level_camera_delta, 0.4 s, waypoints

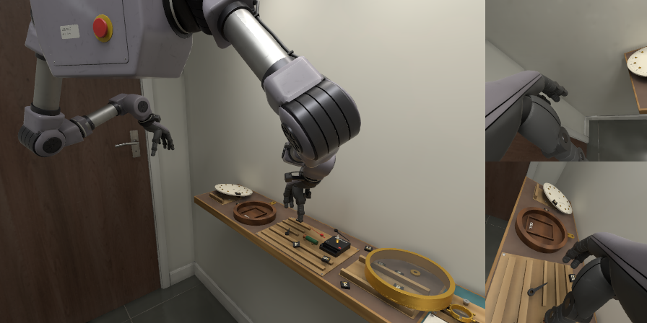R 164 382 771, 0 100 0, -21 0 98, 77, tips 15 1 124, 25 93 126, 5 93 125, -11 40 66, -27 38 60. L -342 266 1106, 0 100 0, -36 0 -93, 96, tips 15 12 123, 26 -105 124, 5 -106 125, -16 -106 122, -40 -102 103. Base. Camera 466, 0 28 96, 100 0 0

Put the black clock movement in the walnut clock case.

R613540422500447500493t500504500i500497499m500497500r500500501l500500501 L500500500500500500500 B500500500
